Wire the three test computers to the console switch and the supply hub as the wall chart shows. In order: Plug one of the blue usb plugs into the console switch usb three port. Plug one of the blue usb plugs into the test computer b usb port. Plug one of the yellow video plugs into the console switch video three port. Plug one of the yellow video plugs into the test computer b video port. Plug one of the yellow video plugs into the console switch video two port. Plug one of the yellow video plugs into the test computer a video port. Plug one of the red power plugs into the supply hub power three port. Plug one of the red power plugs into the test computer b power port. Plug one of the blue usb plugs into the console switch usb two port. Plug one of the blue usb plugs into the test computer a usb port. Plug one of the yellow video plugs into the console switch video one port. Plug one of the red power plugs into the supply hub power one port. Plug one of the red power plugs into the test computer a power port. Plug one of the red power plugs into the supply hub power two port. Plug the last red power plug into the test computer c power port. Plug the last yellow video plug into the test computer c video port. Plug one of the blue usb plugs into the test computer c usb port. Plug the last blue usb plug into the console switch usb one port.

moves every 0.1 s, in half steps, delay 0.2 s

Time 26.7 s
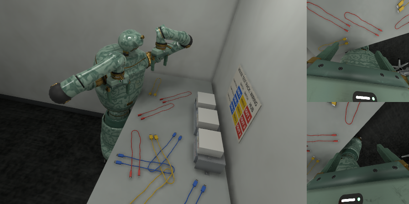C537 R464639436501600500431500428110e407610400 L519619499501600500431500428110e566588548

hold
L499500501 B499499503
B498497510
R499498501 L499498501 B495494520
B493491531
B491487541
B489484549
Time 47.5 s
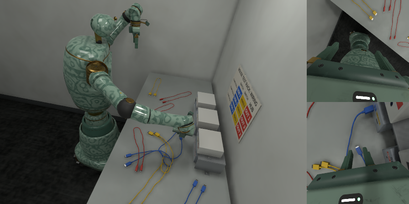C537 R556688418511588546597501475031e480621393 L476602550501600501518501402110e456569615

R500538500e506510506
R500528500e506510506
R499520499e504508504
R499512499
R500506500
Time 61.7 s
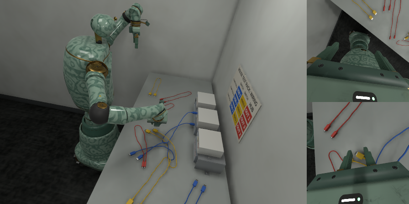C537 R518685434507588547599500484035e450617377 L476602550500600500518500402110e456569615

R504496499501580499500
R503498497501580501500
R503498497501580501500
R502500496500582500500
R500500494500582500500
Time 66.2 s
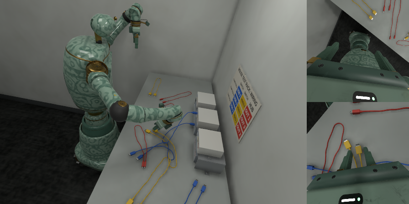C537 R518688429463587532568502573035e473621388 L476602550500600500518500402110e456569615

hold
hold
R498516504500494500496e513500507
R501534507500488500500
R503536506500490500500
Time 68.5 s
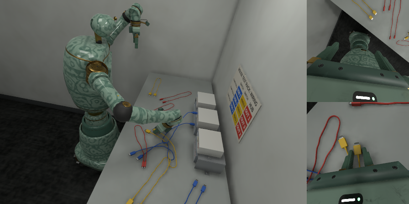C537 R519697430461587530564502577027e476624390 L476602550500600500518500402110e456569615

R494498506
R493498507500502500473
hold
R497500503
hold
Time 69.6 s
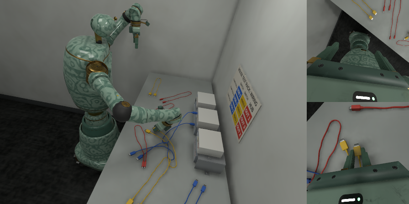C537 R519691431462587532567502574020e475622389 L476602550500600500518500402110e456569615

R541420511504570504500
R545428513506576503500
R545436513507578502500
R546442511507580502500
R551448510507580502500
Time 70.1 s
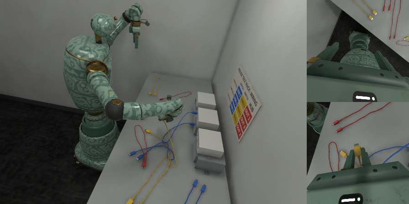C537 R529672434487585551598502522020e467617384 L476602550500600500518500402110e456569615

R555456509507580499500
R559478510506580497500
R561502509506580497500
R558526506506580494500e499498499
R551542501506580494500
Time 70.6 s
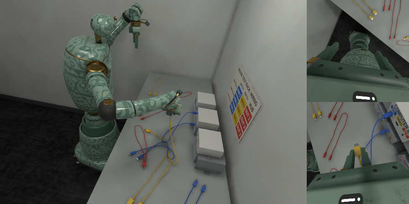C537 R544664437527583549587502450020e463616382 L476602550500600500518500402110e456569615

R544550500504580493500
R538558500503580494500
R538560500503578494500
R541564497503578494500
R548566493500576494500
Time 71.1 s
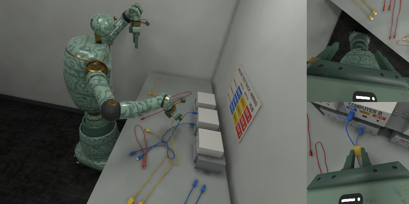C537 R556677436558579520531500405020e467617384 L476602550500600500518500402110e456569615

R557566490499572493500
R558554489497552494500e566526556
R550536489497528497500e546516542
R529516492e525506523
R509508495
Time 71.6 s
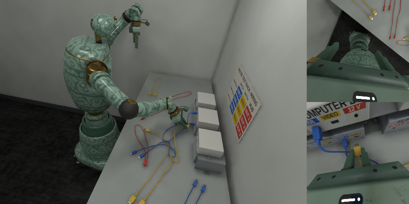C537 R570691434565575488480501402020e483624396 L476602550500600500518500402110e456569615

hold
R500502497500502500500
hold
hold
R509500497498500504500
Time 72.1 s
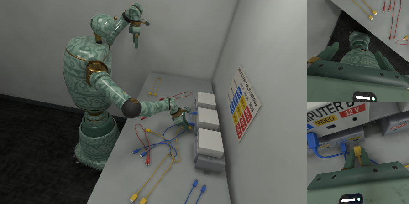C537 R572692434565575486479501402020e484625397 L476602550500600500518500402110e456569615

R516502496500500506500
R517500495
R514500495
R516500496
R516500496
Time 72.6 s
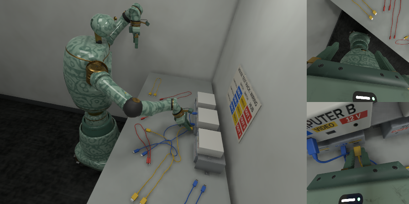C537 R574692433563577486479500402020e486624399 L476602550500600500518500402110e456569615

R513502496
hold
hold
hold
hold
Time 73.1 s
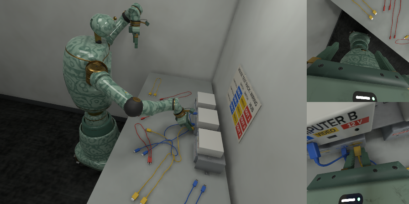C537 R576692433562577487479500402020e487624400 L475602550501600500518500402110e456569615

hold
hold
R517502495
R526502492
R524502494
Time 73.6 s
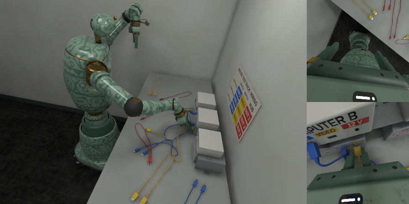C537 R576692433562577487479500402020e487624400 L475602550501600500518500402110e456569615

R517502495499500499500
hold
hold
R506502497
R496502498
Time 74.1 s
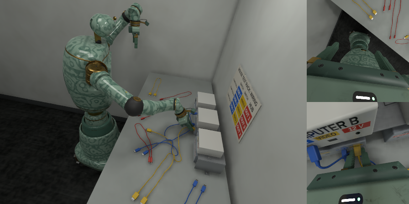C537 R577692433561578487479500402020e488624401 L475602550501600500518500402110e456569615

R493502501
hold
hold
hold
R494500500500500503513
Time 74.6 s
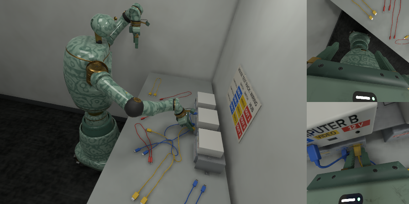C537 R577692433563577486479500402020e487625400 L476602550500600500518500402110e456569615

hold
R497498500
hold
hold
hold
R480480502500496500500
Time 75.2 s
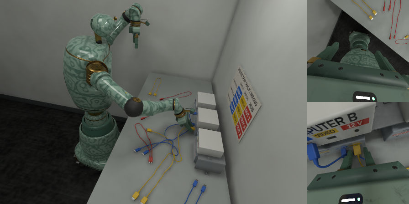C537 R576692433562577486479500402033e487625400 L476602550500600500518500402110e456569615

R459460506500488500500
R445458508500464500500
R439468508500438503503
R439478508500424506500
R442486508498422504500
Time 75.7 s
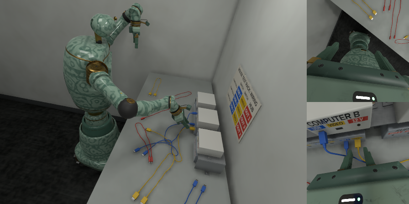C537 R566685434562578502504499400036e477621390 L476602550500600500518500402110e456569615

R446490507498420504500
R448494503497420503500
R448496503497420503500
R448498503497420503500
R448498503497418503500
